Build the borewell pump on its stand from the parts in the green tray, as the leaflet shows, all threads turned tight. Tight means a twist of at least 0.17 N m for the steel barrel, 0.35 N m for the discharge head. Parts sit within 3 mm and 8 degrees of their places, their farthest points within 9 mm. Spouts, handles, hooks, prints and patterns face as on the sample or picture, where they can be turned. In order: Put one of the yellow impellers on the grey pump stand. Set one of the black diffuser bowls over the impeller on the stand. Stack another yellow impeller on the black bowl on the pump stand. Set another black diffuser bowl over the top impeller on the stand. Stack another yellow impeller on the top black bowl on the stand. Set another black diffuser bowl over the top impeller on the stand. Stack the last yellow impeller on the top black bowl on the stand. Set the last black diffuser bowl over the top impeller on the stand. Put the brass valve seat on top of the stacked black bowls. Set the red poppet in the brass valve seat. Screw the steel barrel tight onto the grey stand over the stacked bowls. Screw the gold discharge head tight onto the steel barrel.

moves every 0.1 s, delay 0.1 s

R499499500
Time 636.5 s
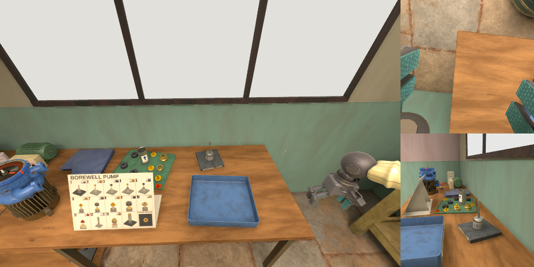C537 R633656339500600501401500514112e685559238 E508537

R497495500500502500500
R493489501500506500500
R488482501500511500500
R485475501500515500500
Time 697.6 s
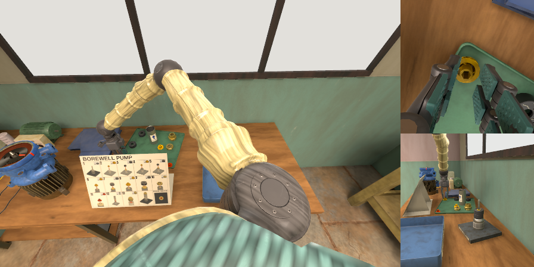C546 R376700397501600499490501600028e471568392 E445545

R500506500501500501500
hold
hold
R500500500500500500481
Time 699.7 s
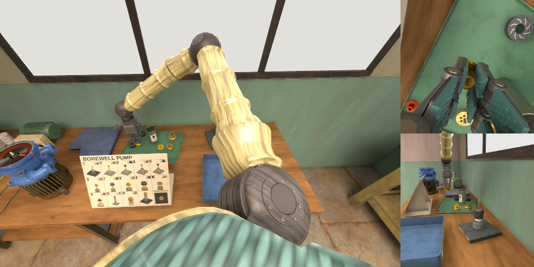C546 R408673406499600500491500600011e509548401 E445545

R551489514
R551490514500501499500
R551490514
R551490513
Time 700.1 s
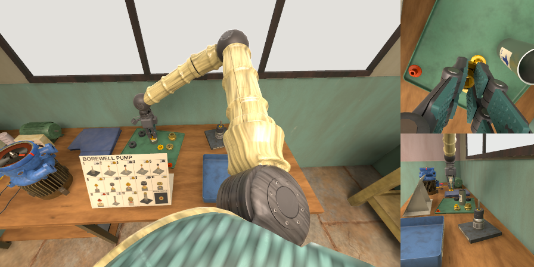C546 R430668413499600500492500600011e533547403 E445545

R552491513
R552491514500501499500
R551491514
R551490514
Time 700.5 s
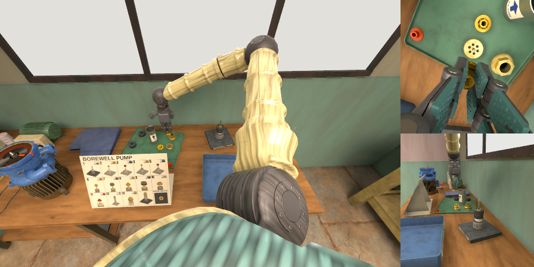C546 R453663419499600500493500600011e559552400 E445545

R550490514
R549491513
R547493512500501499500
R545493512
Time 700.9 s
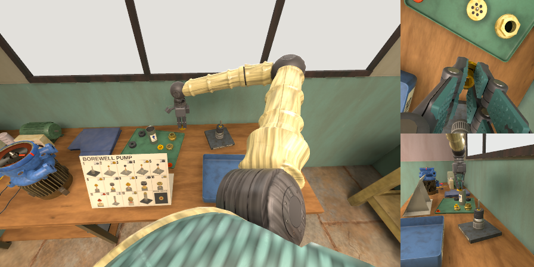C546 R475659426499600500493500600011e586567392 E445545

R548491514e542554472
R550490514e535548471
R552490514
R550490513500501499500
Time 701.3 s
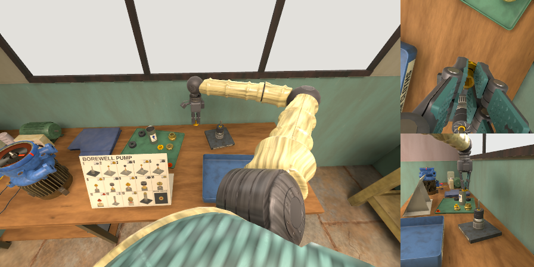C546 R496655432499600500494500600011e605592379 E445545

R551490513
R550490513
R548491512
R545494511
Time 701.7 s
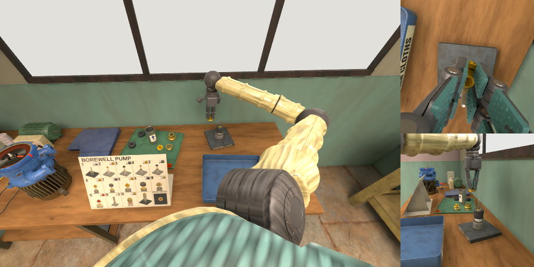C546 R518652437499600499495500600011e614607365 E445545

R533503507
R518513502
R506515499
R500510498501501499500
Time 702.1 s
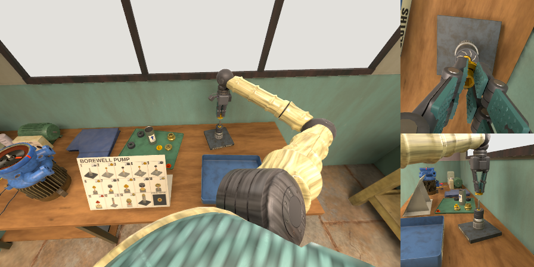C546 R532654439499600499495501600011e617613356 E445545

R498505497
R498502496
hold
hold
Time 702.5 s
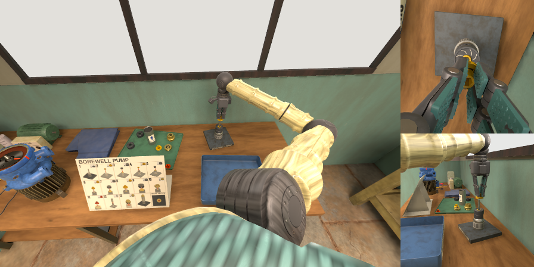C546 R531657438500600500496500600011e617613353 E445545

hold
hold
hold
hold
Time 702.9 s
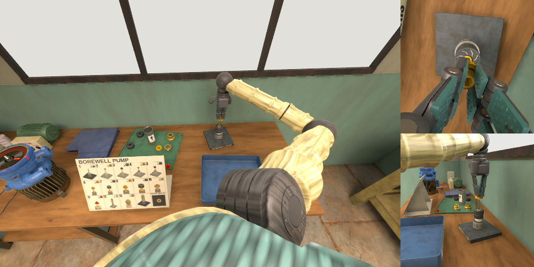C546 R531657437500600500496500600011e617613353 E445545

hold
R499501499
R499502499
hold
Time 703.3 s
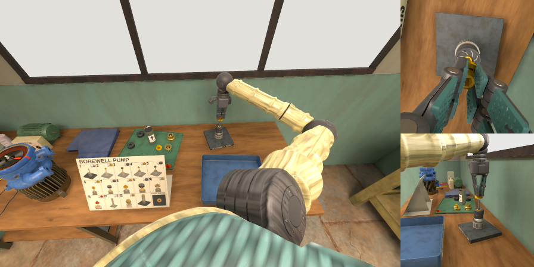C546 R531657438500600500496500600011e617613354 E445545

hold
R499504500500498500500
R500507500500496500500
R500510500500497500500
